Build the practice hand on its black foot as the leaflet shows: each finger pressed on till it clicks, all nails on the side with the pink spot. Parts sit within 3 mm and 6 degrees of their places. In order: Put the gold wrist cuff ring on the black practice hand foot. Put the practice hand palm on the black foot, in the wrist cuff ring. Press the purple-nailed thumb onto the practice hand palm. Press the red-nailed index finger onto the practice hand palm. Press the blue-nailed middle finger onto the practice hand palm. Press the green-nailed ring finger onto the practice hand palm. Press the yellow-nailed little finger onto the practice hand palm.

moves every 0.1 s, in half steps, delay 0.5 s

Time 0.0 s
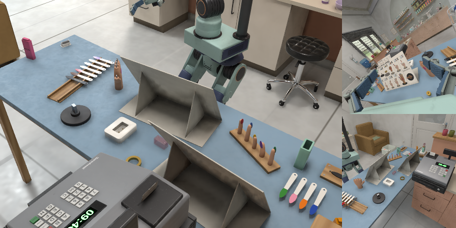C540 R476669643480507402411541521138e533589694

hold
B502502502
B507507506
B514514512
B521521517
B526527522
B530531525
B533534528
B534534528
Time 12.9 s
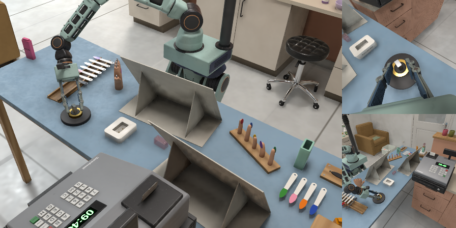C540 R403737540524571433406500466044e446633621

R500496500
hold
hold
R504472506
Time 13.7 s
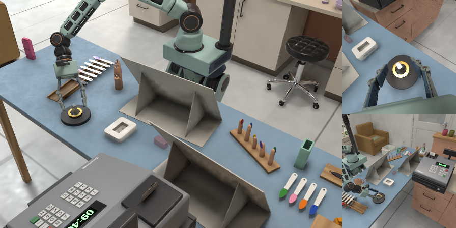C540 R403733540523571434406500466076e448629621

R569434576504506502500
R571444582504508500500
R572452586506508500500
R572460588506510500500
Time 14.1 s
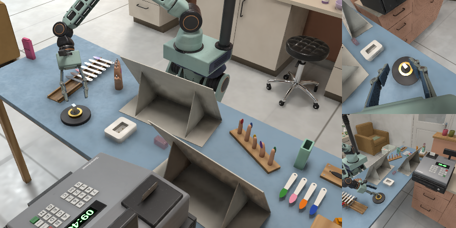C540 R409718547522572435405500469054e457615626

R572466590506512498500
R570482596506514498500
R564500598506514500500
R548530597504514500500e541488519
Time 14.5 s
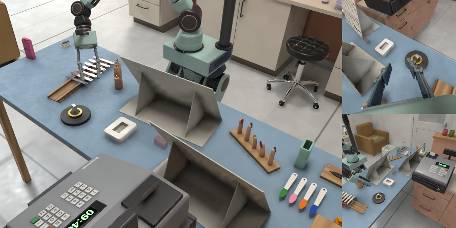C540 R424705565515575436403499475052e478596633

R528554590504512498500
R513560571504508498500
R503550544504506498500
R499528522
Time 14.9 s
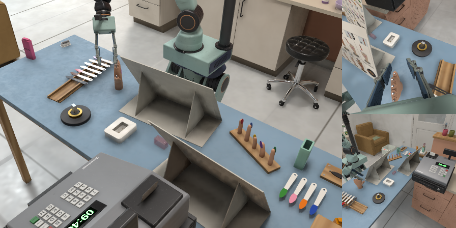C540 R438701582509577437401499485052e494588635

R499510508
hold
hold
R501518492
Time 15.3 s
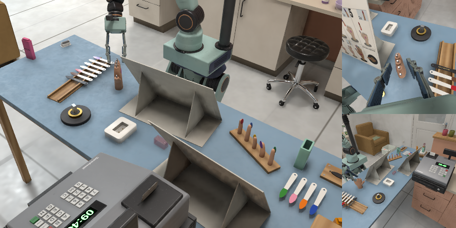C540 R444712600503578438400500494052e496588641

R503534486
R503540482
R503536480
R503528484
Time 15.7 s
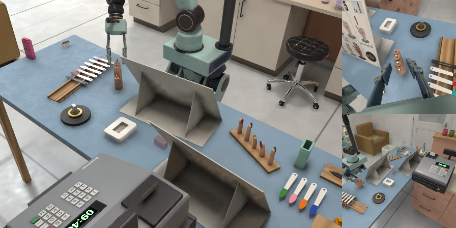C540 R444713601504579438400500494052e495588641

R501518490
R500508496502500500500
hold
hold
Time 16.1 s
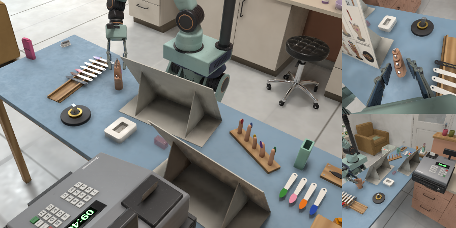C540 R444721597504579438400500494052e489591643

R500500502500502500468
hold
R500500500
hold
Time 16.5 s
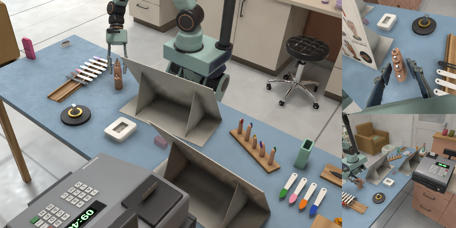C540 R445723595504579439400500494052e487592643

hold
hold
hold
hold
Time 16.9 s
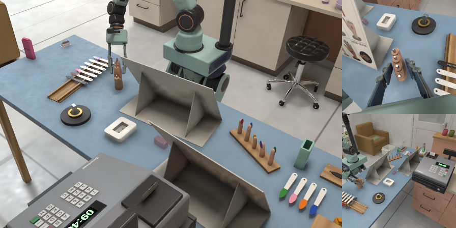C540 R445723596504579439400500495033e487592643

R500480496498498500500
R495460490498494500500
R486446465494486498500
R474444436490480499500
R465452416490476499500e469514490
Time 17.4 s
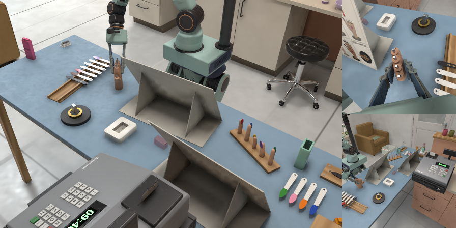C540 R445723596504579439400500495030e487592643

R462462404490474499500
R457468398492474499500
R457472398496474500500
R459474398498474502500
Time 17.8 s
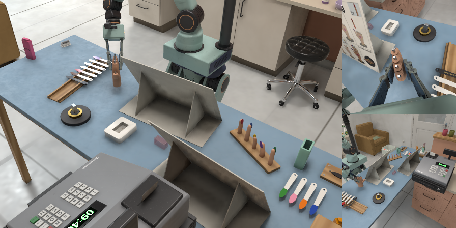C540 R441713588510577437401501485030e489590639

R459476398500474502500
R455478399502472504500
R454480403504472506500
R448486407504474506500
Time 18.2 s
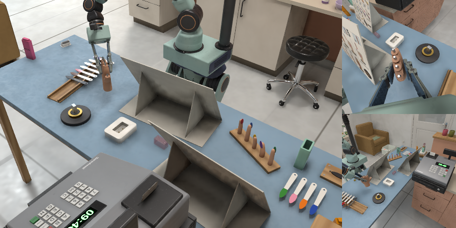C540 R432706567525574437406501465030e478596634

R443494417504476506500
R444506443502482506500
R454510469500488504500
R473506488
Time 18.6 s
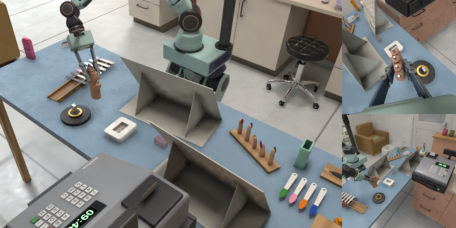C540 R422702545536576446416501445030e465607621

R492500497498500502500
R500498500
hold
R496500504
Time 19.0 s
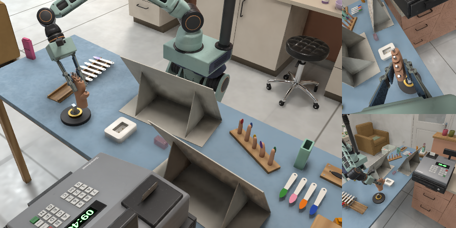C540 R412702533542579455425501434030e456620609

R485502517
R472508532
R466512538500502500500
R470512534
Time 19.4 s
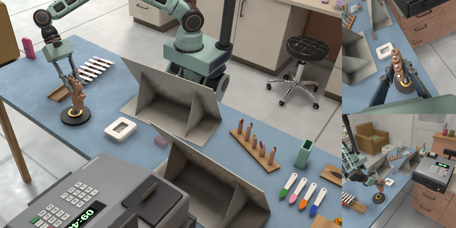C540 R410703532541579455426500433030e454624607

R481512521
R492514506502500502500
R498516500
R502516500
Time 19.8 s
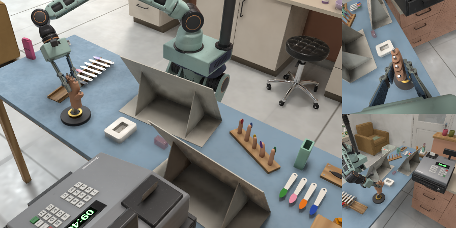C540 R406704536541579455426500433030e452626608

R500510500
R498504502500500500500
hold
hold
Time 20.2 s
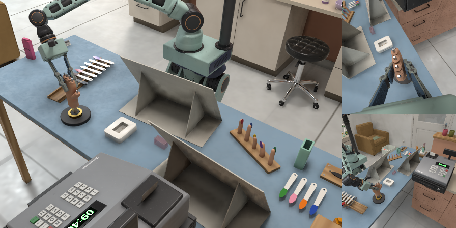C540 R402707540540580455425500434030e450628610

R500512500
R500524500
R500530500
R500524500
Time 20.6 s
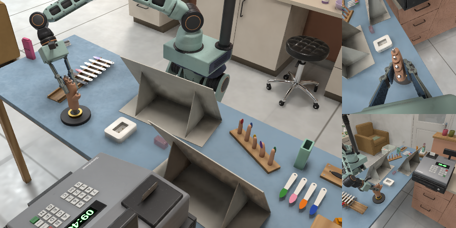C540 R402709540541579455425500434030e450629610

R500520502e492510506
R500514502
R498506502
hold
hold
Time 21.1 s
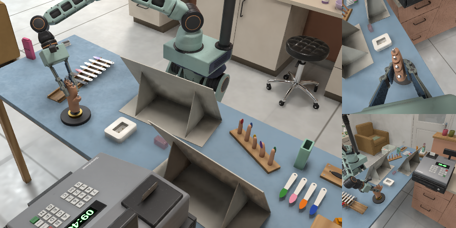C540 R403714540541580455425500433030e449631609

R500502500500500500522
hold
hold
hold
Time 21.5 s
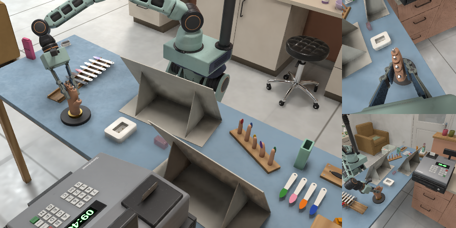C540 R403717540541579455425500433030e448633610

hold
hold
hold
hold
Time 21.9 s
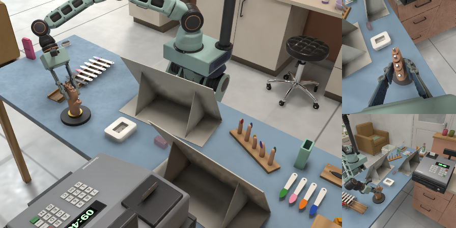C540 R402717540541579455425500433047e448633610

R491476511
R487450517
R498428506502504502500
R521418485504508504500
R554420463506512506500
R579436451508512503500
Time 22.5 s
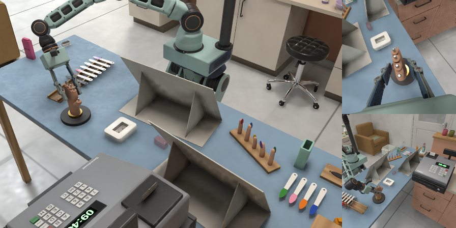C540 R402717540541579455425500433052e448632610

R595452444506512504500
R601466442506512504500
R605476443506512504500
R604482441506510502479
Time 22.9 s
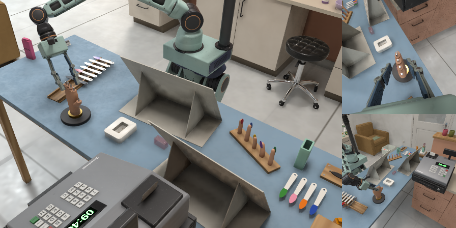C540 R403703540538581455423500436052e452624611

R604486441504510502500e561458490
R605490443504510502500e560464492
R609490445504508502500
R609492443504508502500
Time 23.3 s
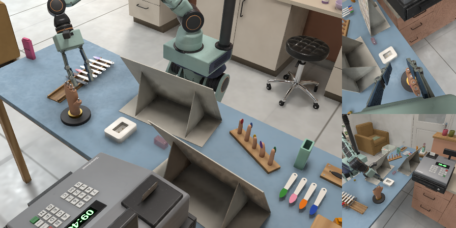C540 R424691527529585456417500445052e473602608

R609494445502508502500
R609494449502508500500
R609494451500506500500
R611496451500506500500
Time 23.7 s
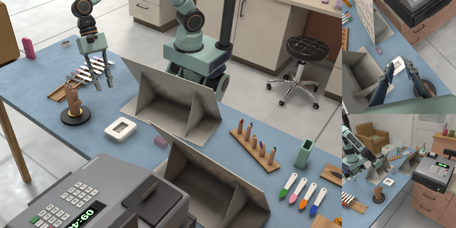C540 R444689516525587456413500451031e483596606

R613498455500506498500
R614498459498504498500
R614498463496502498500
R616498465494502496500
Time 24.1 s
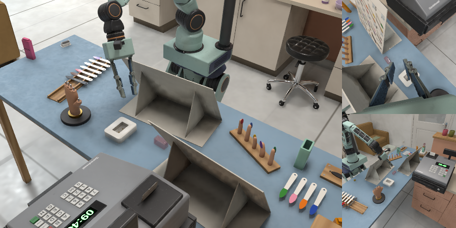C540 R471687502520588457410500457031e499590602

R618498468494502496500
R617502475494500496500
R621502478492498497500
R621504484492498497500
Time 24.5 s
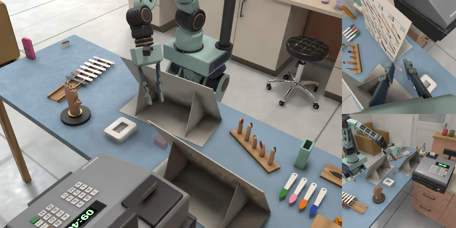C540 R496687493519588456408500460031e507588600

R622504490490498495500
R622508498490496495500
R621514504488496495500
R619520509488494495500
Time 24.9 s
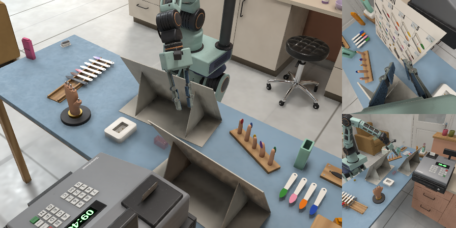C540 R522687486520585452408500461031e515587598

R617532509490494493500
R611546507490494493500
R600562504490494495500
R590576502490496495500
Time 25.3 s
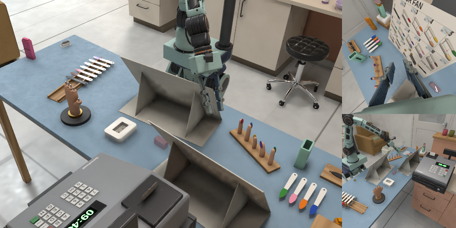C540 R548688484524581446409500459031e521587597

R580590499492498495500
R566592496
R548578497
R530558498
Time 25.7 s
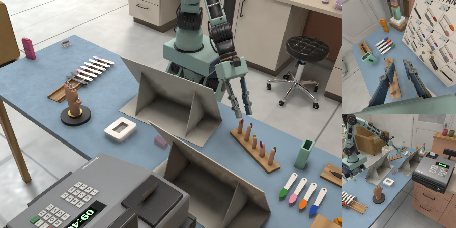C540 R571695485529575441410500456031e526588592

R512530499
R502510498
hold
hold
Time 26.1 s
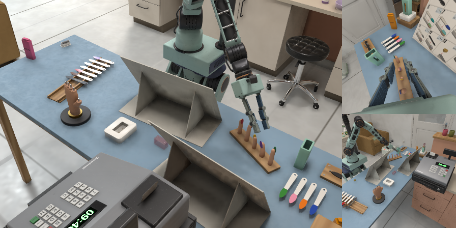C540 R590715485532571438411500454031e535599574

R490486497508488505500
R480474493517474511500
R475478492523462517500
R482492493527452522500
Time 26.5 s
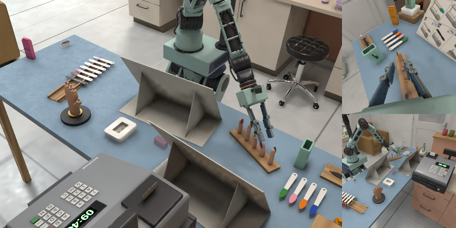C540 R593721485532571437411500454031e536602571

R488508497526446524500
R490520501519446523500
R494526502513456519500
R496524500509468513500
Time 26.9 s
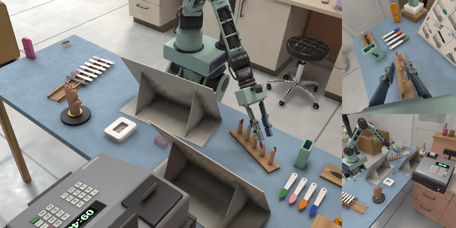C540 R590718484536578448418499443031e532600572

R498514500504484508500
hold
hold
hold
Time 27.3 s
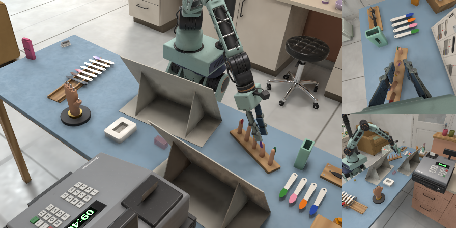C540 R587720484536591477446500416031e531607565

hold
hold
R502500500
hold
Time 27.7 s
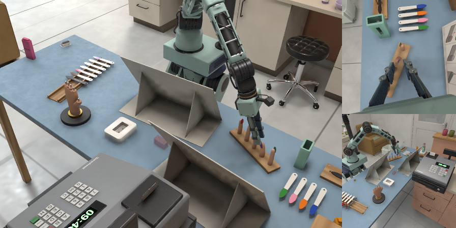C540 R586723484533593483455500411031e532609562

R502500500
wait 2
R504508502500512500500
R508518501500524500500
R514528501500530502500
R514536499502532502500
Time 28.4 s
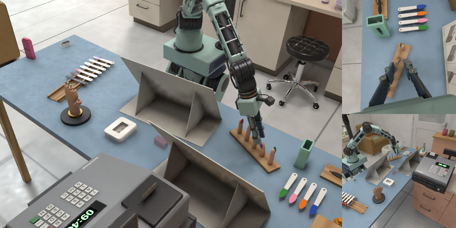C540 R587723484533593483455500411031e532609562

R514544495502520502500
R511548491
R510538493
R506524494498500500500
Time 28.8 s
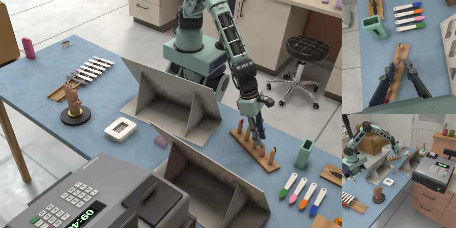C540 R588726484530593479442500418031e537609563

R502510498
R500504500
hold
R500500500500500500478
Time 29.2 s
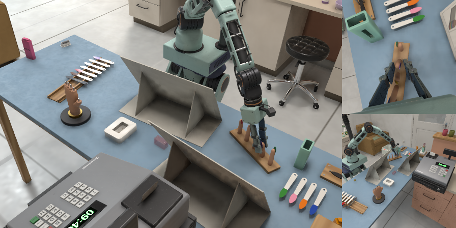C540 R591736483527594477435500424031e543614560

hold
hold
hold
hold
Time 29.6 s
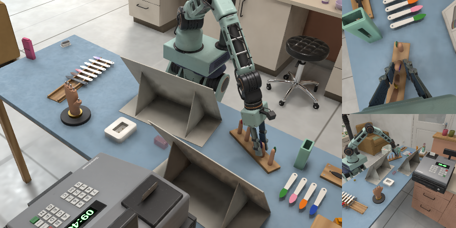C540 R591737482527593476435499424031e543614559

hold
hold
hold
R500480500
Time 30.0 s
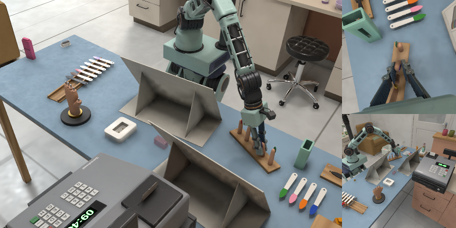C540 R591737482527593476435499424019e543614559

R496458500500502498500
R484434501496508496500
R472418500494512492500
R458402499491516489500
R450396499489520489500
R442398502487524489500
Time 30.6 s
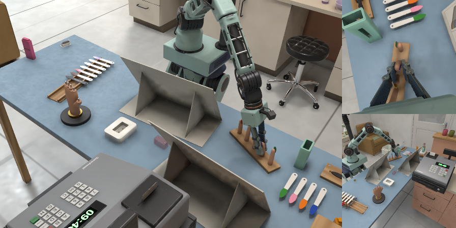C540 R591734482527593476435499424018e542612561

R434400502485526487500
R422410503483528487500
R412418504483530487500
R406432506481534489500
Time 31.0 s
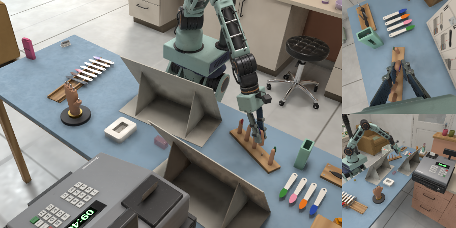C540 R584715482530590467427499431018e535599574

R396444509481536491500
R388460511482538493500
R384474511482540495500
R381484514484542497500
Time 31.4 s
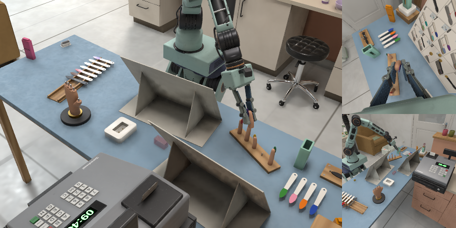C540 R569694483530582450415500448018e527589592

R377492518486546499500
R375498522488548501500
R379500524490550501500
R382502528494554500500
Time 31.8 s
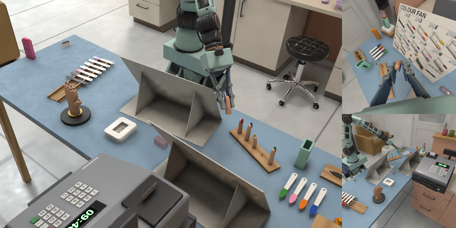C540 R545683485518571432403500474018e523584607

R378508532498556500500
R378512536504560500500
R384514537506560498500
R388518539508562496500
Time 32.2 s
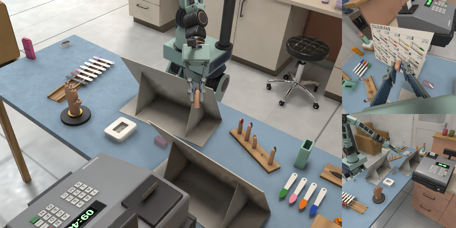C540 R519680489494563423400500508018e524582613

R390518541509562491500
R394522543511562489500
R399524545511560487500
R403526546509560483500e471518454
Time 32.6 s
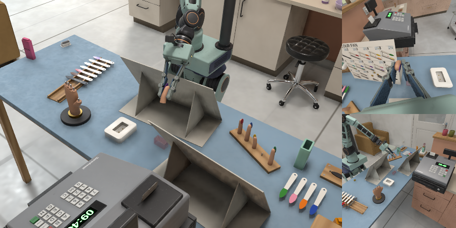C540 R493682496462563432413500549018e523583612

R403528548507560482500
R407528548505558482500
R405530548505558480500
R405530544503556478500
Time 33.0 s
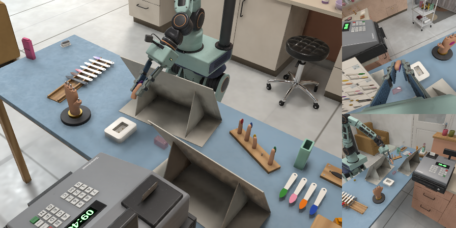C540 R469686506441570460444500583018e517585604

R404532540498556476500
R402532538495556478500
R406530532493552480500
R421526523493540484500
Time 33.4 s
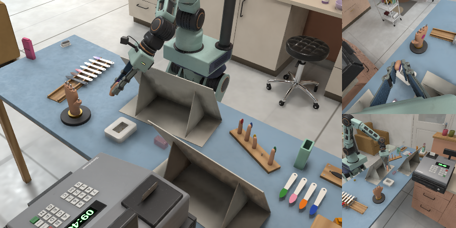C540 R448692517441580492487500599018e508590594

R443520516495528488500
R472508508498516496500
R492502501498504500500
hold
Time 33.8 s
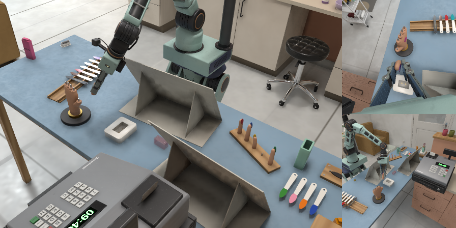C540 R428699526457589513530500596018e493599586

hold
R488506495504502498500
R477514489508504497500
R481520489
